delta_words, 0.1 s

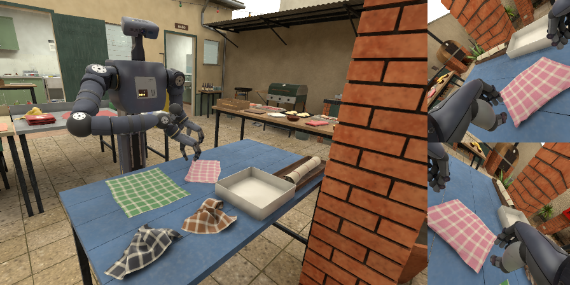R -93 409 964, 11 99 1, 99 -11 12, 23, tips 15 28 125, 21 66 125, 4 66 125, -12 66 122, -27 68 109. L -89 410 1184, 11 99 -2, -98 11 16, 23, tips 15 -28 124, 21 -66 126, 4 -66 125, -13 -66 122, -27 -68 110. Base. Camera 529, 1 32 95, 100 -4 0

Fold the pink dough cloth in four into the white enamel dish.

R right 7 up 8 tipleft 1 open 1t500500500m500500500r500500500l500500500 L right 7 up 8 tipleft 1 close 1t500501500i500500500m500499500r500500500l499501500 B500500500
